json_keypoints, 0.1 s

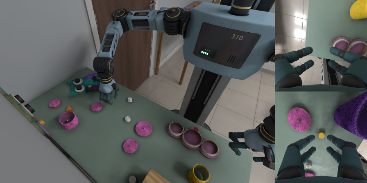R 413 -380 45, 0 0 -100, -98 -20 0, 29, tips 19 -23 131, 19 23 131, -19 23 131, -19 -23 131. L 348 231 102, 0 0 -100, 23 -97 0, 35, tips 18 26 110, 19 -26 110, -19 -25 110, -19 26 110. Base. Camera 729 43 618, -56 -42 -72, -60 80 -1
{"right": {"points": [412.8, -379.8, 165.1, 436.6, -375.0, 45.0, 388.5, -384.9, 45.1], "thumb": [18.7, -22.7, 131.3], "index": [18.6, 22.6, 131.2], "middle": [-18.6, 22.7, 131.1], "ring": [-18.6, -22.5, 131.1]}, "left": {"points": [347.7, 231.1, 221.7, 353.9, 204.5, 101.6, 341.3, 258.2, 101.7], "thumb": [18.4, 25.7, 110.3], "index": [18.6, -25.6, 109.9], "middle": [-18.6, -25.4, 110.1], "ring": [-18.6, 25.6, 109.9]}, "base": [0.0, 0.0, 0.000]}

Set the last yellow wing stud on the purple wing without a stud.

{"right": {"points": [411.7, -377.4, 160.9, 435.7, -372.6, 40.9, 387.4, -382.4, 40.9], "index": [18.6, 22.1, 131.3], "middle": [-18.6, 22.0, 131.7], "ring": [-18.6, -22.1, 131.7]}, "left": {"points": [347.8, 231.2, 221.5, 354.0, 204.9, 101.4, 341.5, 257.9, 101.6], "thumb": [18.4, 25.4, 110.0], "index": [18.6, -26.1, 109.8], "middle": [-18.6, -25.7, 110.3], "ring": [-18.6, 25.3, 109.6]}, "base": [-0.1, 0.1, 0.000]}
